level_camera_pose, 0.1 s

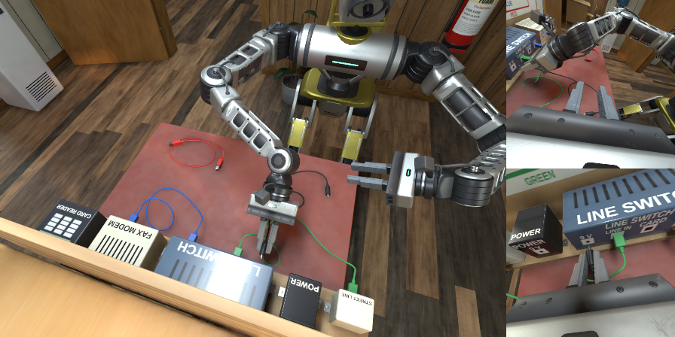R 4 637 219, -23 64 -73, -95 0 30, 13. L 215 523 348, -85 35 40, 41 -6 91, 27. Base. Camera 702, -3 82 57, 100 4 0
R501659305477564427405500530013 L554631337415535540541494591027 B500500500

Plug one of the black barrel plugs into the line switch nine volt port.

R501661303476565428405500532000 L555630337415534540543500590027
